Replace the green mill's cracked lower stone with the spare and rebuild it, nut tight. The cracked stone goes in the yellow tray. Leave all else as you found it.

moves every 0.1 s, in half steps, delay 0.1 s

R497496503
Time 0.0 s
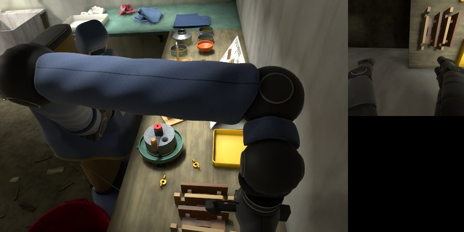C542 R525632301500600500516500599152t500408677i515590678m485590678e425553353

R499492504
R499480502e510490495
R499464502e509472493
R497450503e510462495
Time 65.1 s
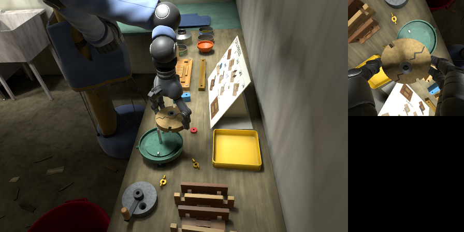C542 R489646415500600500429499570114t500430677i515567678m485566678e400548480

R589528497499504497500
R589526497
R589526497499502497500
R585528495499504497500
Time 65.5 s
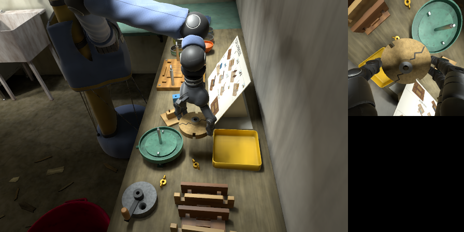C542 R508653414500600500431499572114t500430677i515567678m485566678e415553479

R581526494
R579524495498502499500
R574522496498502499500
R572522497499502497500
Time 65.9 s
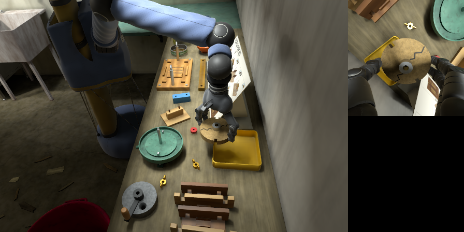C542 R529662412499600500432499574114t500430677i515567678m485566678e441562481

R565530497499502497500
R561540497499502497500
R545540500499502497500
R521532501
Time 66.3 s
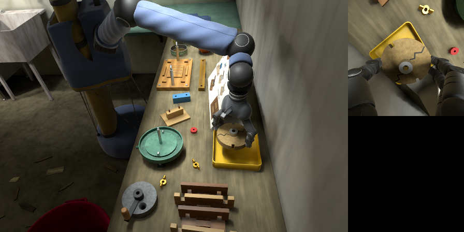C542 R543669411499600500433499575114t500430677i515567678m485566678e453569483

R502514501
R497498503
hold
hold
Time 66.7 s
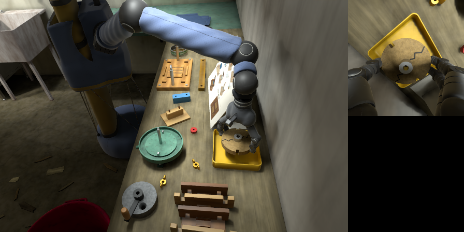C542 R546675411500600500434500575114t500430677i515567678m485566678e454573482

R497496501
R502510501
R506526500
R504542500
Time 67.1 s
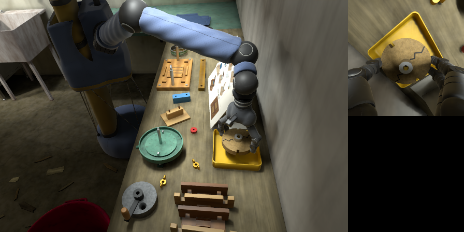C542 R547678411500600500434500575114t500430677i515567678m485566678e456575482

R500548500
R497536501
R497518503
R496508505
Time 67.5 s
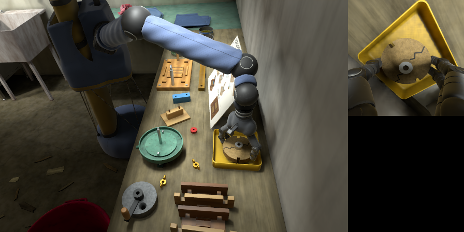C542 R548688410500600500434500575114t500430677i515567678m485566678e456579479

R497506503
R499502504
hold
R497500501
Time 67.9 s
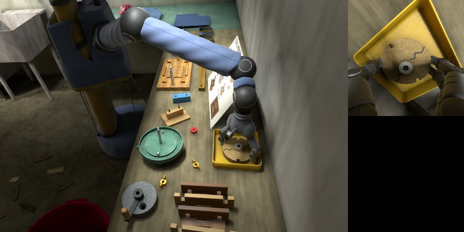C542 R547690411500600500434501575114t500430677i515567678m485566678e455580478

hold
R497504501t500529500i500475500m500476500
R497502503t500510501i500491501m500492501
Rt500499500i500501500m500501500
Rt500498500i500502500m500502500
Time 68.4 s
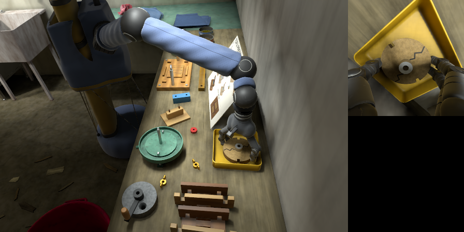C542 R548690411500600500434501575116t500429677i515567678m485567678e455580478

Rt500498500i500503500m500503500
Rt500497500i500504500m500504500
Rt500494500i500507500m500508500
Rt500496500i500507500m500509500
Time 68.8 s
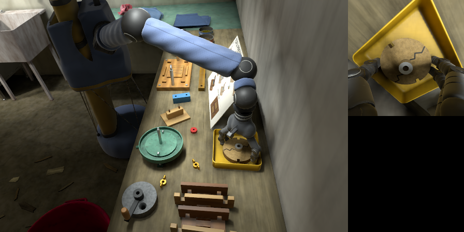C542 R548690411500600500434500575123t500425677i515571678m485570678e456580478

Rt500499500i500503500m500507500
R497492501m500504500
R497478503i500499500m500501500
R497458503t500501500i500499500m500497500
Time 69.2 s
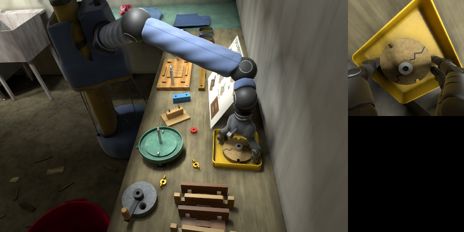C542 R548690410500600500434500575132t500423677i515576678m485578678e456580478

R494430504
R488410508m500497500
R473404520
R456408531t500495500i500505500m500505500e465456508
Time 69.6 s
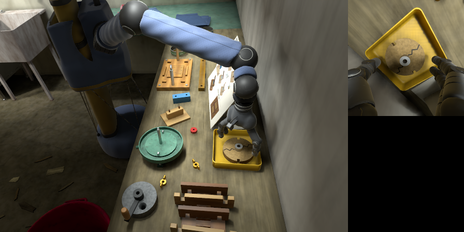C542 R547677411500600500434500575129t500424677i515575678m485576678e454573482

R446418535500498500500t500493500i500507500m500507500
R441428538
R441428544501498503500m500502500
R441426550501498503500
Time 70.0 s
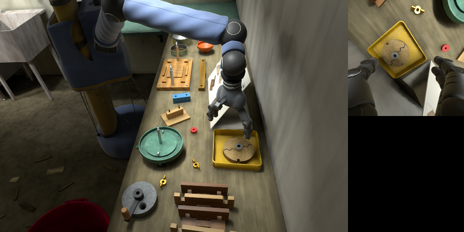C542 R534657419501600499433501574143t500417676i515582678m485582678e436557483

R443430562501496503500
R448436570e445452520
R456448584501498503500e452448531
R465458594501498503500e457456529
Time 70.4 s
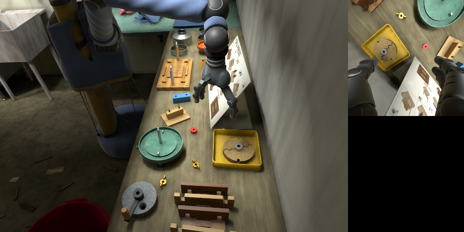C542 R524645431501600499432501573143t500417676i515582678m485582678e423548485

R476468600e461472518
R480476604502498501500
R486484606502496501500
R492490608
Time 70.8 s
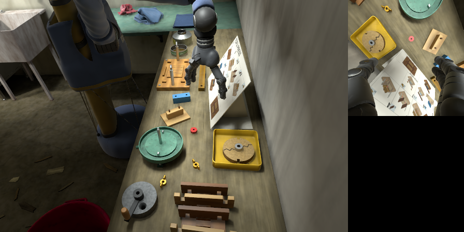C542 R517637454501600499430502572143t500417676i515582678m485582678e408538490

R497494610502498501500
R500498609
R500498609504498501500
R500500609
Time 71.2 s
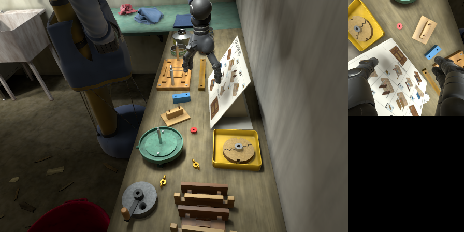C542 R517637478501600499429501571143t500417676i515582678m485582678e405537491

R502500608502496501500
R502500608
R500498609503498499500
R499500611e518514487
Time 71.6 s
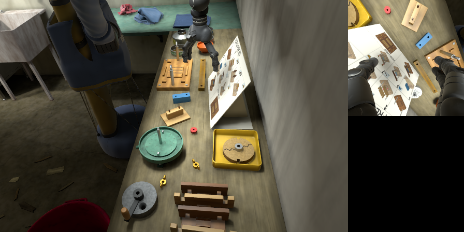C542 R517637498500600498428501569143t500417676i515582678m485582678e406536493

R500500609504498500500e527514491
R502500608504496501500e531506503
R502500610
R499500611
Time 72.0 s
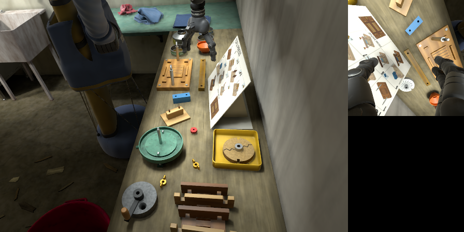C542 R517637525500600499427501568143t500417676i515582678m485582678e411535495

R500500609503498499500
R504502608
R511508607502498501500e558508511
R520518606504496501500e576520503
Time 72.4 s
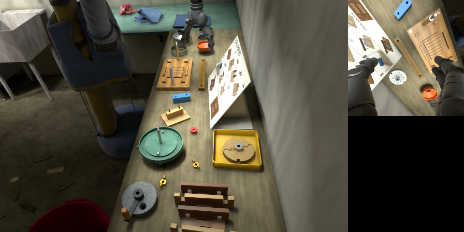C542 R518638548501600498426501567143t500417676i515582678m485582678e421533500

R533528595504496500500e588532499
R541534584e586528509
R551542570503498499500e583520524
R562550557503496499500
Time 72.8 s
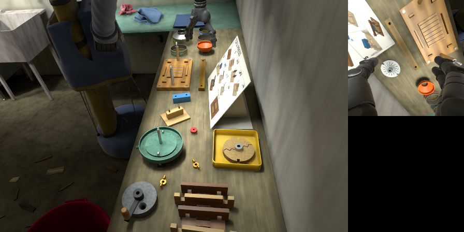C542 R524644565500600499425501566143t500417676i515582678m485582678e434536503

R572560542
R578566527503498499500
R579566512503498499500
R578564503e575544515
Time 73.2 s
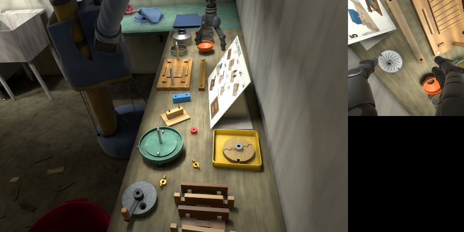C542 R540657575499600499423500564143t500417676i515582678m485582678e452539513

R575562498501498496500e580570491
R572560497e584592474
R560552495501498498500e573592472
R542536496e551566485
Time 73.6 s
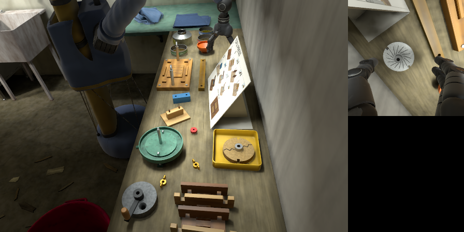C542 R558672575500600500422500563143t500417676i515582678m485582678e473556512

R523518502e526534495
hold
hold
hold
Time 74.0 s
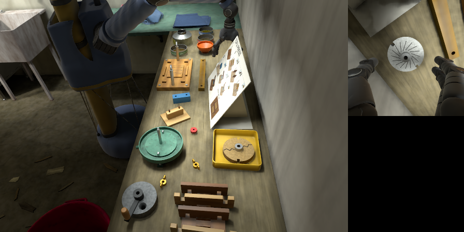C542 R563676575500600500422500562143t500417676i515582678m485582678e476560512

hold
hold
R498510499500494500500
R496524499500488500500
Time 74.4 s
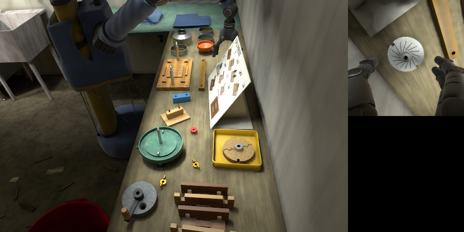C542 R563676574500600500422500562143t500417676i515582678m485582678e476560512

R494544498500488500500
R496558499501492498500
R496550500500496500500
R497530501500498500500t500506500i500496500m500496500
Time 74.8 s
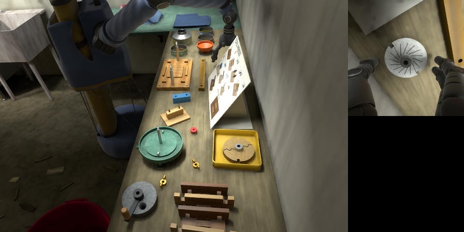C542 R562688574500600500417500556143t500417676i515582678m485582678e479565511

R497514503t500514500i500488500m500488500
R497504501i500488500m500488500
Ri500488500m500489500
Rt500492500i500488500m500488500
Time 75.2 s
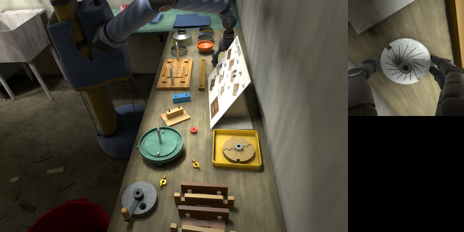C542 R562691574500600500417500555120t500428676i515571678m485571678e480566511

Rt500498502i500496501m500496501
Rt500516503i500488502m500487502
Rt500535502i500478501m500478501
Rt500537500i500473500m500473500
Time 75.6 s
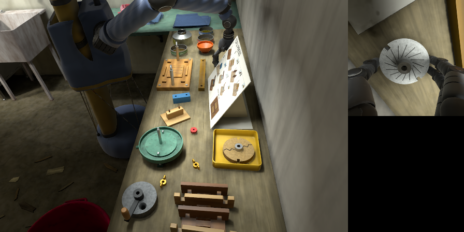C542 R562691574500600500417500555116t500427678i515565679m485565679e480566511

Rt500538499i500468498m500467498
Rt500539497i500467497
R497494503
R497480501i500468498
R495458502
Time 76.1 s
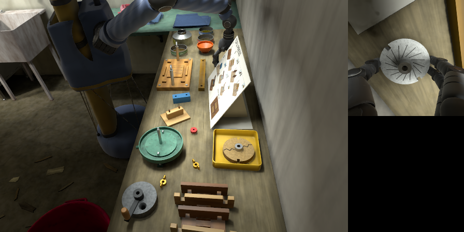C542 R562691574500600500417500555114t500427677i515564679m485565679e480566511

R478432502e476480489
R456412503498502499500
R439406503500504500500
R430410506500504500500
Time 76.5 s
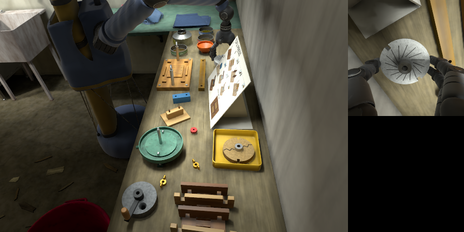C542 R554675574500600500418500557114t500427677i515564679m485565679e470558507

R424412504500504500500
R425412502500504500500e445478471
R424414491499506502500e442484468
R423418478499506502500e436486465
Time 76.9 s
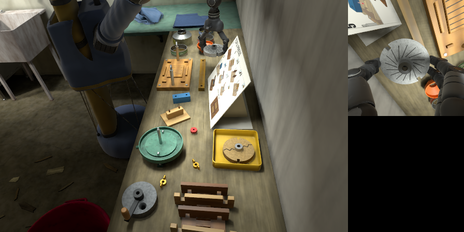C542 R540659573501600500419501559114t500427677i515564679m485565679e460554502

R425426461499504502500e429492456
R427436443499504502500e427502449
R434448426499506502500e429514444
R442460416499506502500e429518446
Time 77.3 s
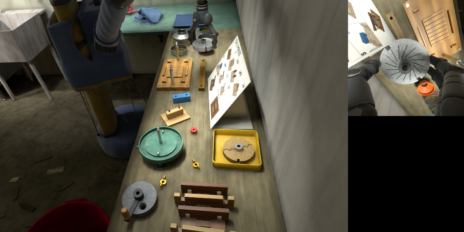C542 R523644560501600500422501563114t500427677i515564679m485565679e439553488

R450472411499506502500e422506458
R456478407499506502500e417494471
R459482404497504501500e417490477
R463488399497504501500e415484487
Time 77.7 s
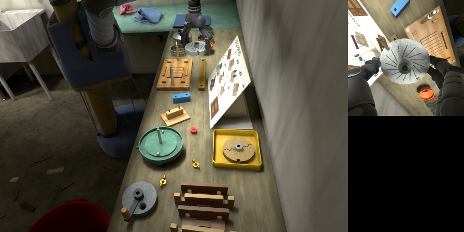C542 R513641539501600501424500565114t500427677i515564679m485565679e421554479

R466490398497506501500e411466505
R466490398e408448523
R464488397496504499500e411438539
R465488395496506499500e422450537
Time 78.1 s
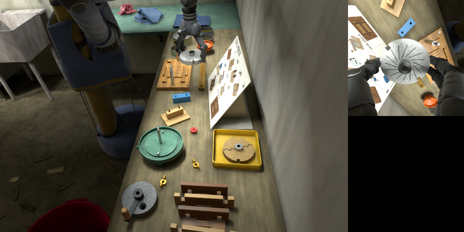C542 R507641519500600501426499567114t500427677i515564679m485565679e406548480

R465488395498506499500e441480514
R465490393498504499500e453498500
R465492393498504499500e459478519
R464490397496506500500e464472527
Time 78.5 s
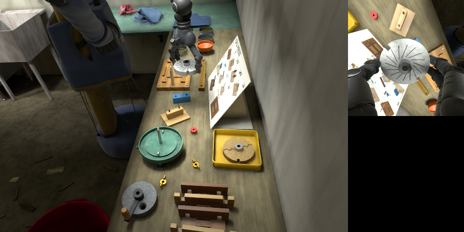C542 R500640496500600502429499570114t500427677i515564679m485565679e390542484

R465486399496506500500e472488513
R464488397e478502500
R465490395498504499500e484504496
R465492395498506499500e488502498
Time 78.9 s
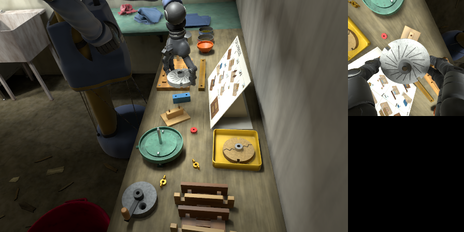C542 R492640470500600501431499573114t500427677i515564679m485565679e381540487

R464492397496506499500e494502498
R463494399496504500500
R461496400496504500500
R459500399497506501500
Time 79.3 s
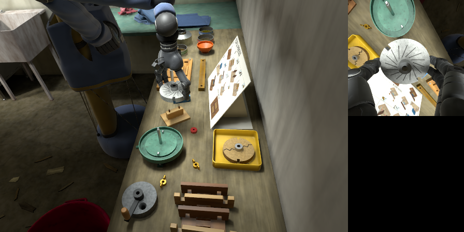C542 R484640447500600501434500575114t500427677i515564679m485565679e379540486

R454508400498506499500
R453514403
R452518412496504500500
R454522423496506500500
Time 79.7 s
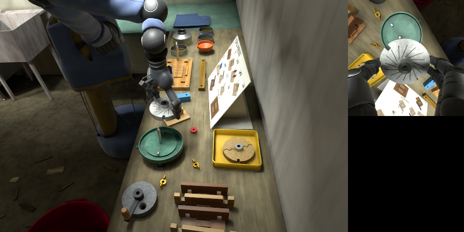C542 R474645425500600501437500577114t500427677i515564679m485565679e378544483

R463520446
R472514466498502499500
R484502486
hold
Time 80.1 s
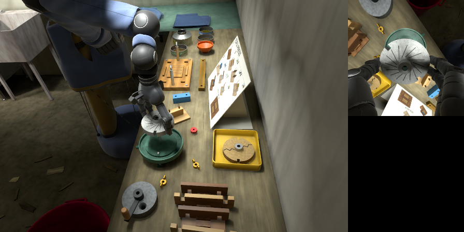C542 R468650416501600501438500579114t500427677i515564679m485565679e376547480

hold
hold
R498502499
R498510499
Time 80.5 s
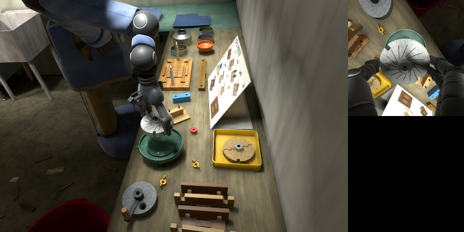C542 R468651416501600500438500579114t500427677i515564679m485565679e376547480

R497514501
R499514502
R499512504
R497508503
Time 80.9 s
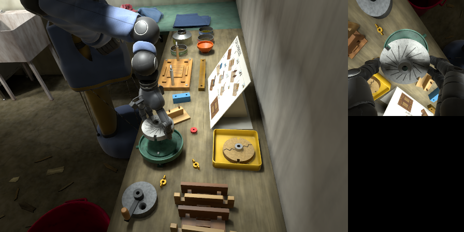C542 R469656416500600500438500579114t500428677i515564678m485565679e375549478

R497502501
hold
hold
hold
R497504501
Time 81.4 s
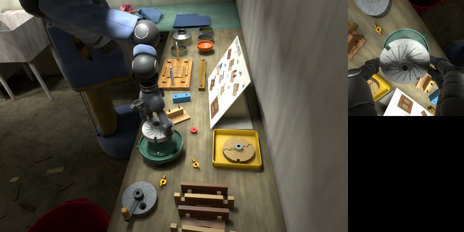C542 R468657416501600500438500579114t500428677i515564679m485565679e375550478

R497522501t500541499i500469498
R499538502
R499544502
R499544502
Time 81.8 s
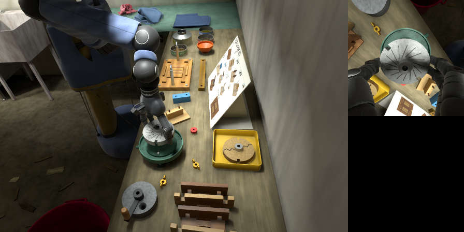C542 R468663416500600500438500579114t500428677i515564679m485565679e375553475

R499540504
R499530502
R497518501
R497508501
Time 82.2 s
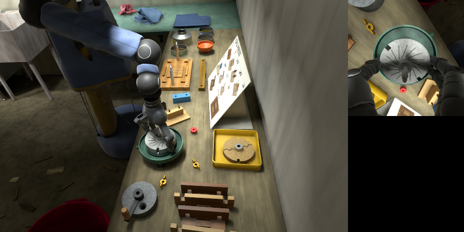C542 R469674416500600500438500579114t500428677i515564678m485565679e374558471

R499506502
hold
R499498502
hold
